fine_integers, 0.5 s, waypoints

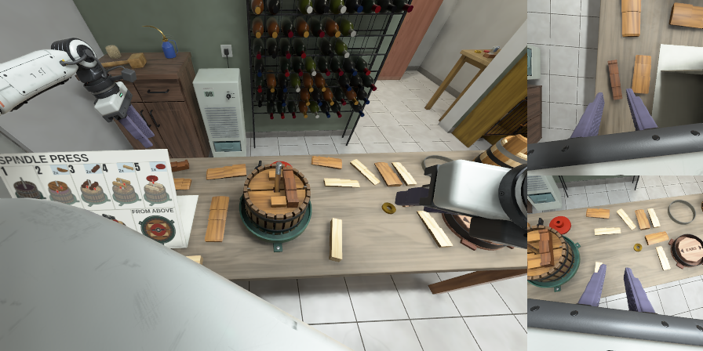R 412 -135 291, 53 8 -85, 14 -99 -1, 36. L 431 605 164, 11 -14 -98, -76 -65 0, 44. Base. Camera 140 33 569, 58 27 -76, 43 -91 0
41178,-13544,29092,-29703,-2044,-8568,3550,43067,60510,16381,27756,-12792,2476,4437,0,0,0

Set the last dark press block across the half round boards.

41187,-13520,29076,-29710,-2040,-8569,3550,43538,59924,2897,27749,-12794,2463,4437,1,1,0
